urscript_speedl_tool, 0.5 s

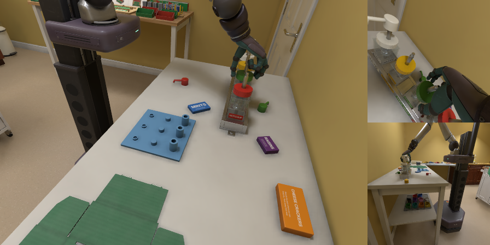R 233 287 639, -1 100 -1, 100 1 7, 67, tips 15 6 124, 24 88 125, 6 87 125, -10 40 66, -22 39 59. Base. Camera 1289, 4 63 78, 100 -7 0

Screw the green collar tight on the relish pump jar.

speedl(in_tool([-0.001, 0.000, -0.001, 0.00, -0.01, -1.70]), a=5)
rq_move(79)
set_thumb([0.000, 0.000, 0.000])
set_index([0.000, 0.000, 0.000])
set_middle([0.000, 0.000, 0.000])
set_ring([0.000, 0.000, 0.000])
set_little([0.000, 0.000, 0.000])
set_base([0.000, 0.000, 0.000])
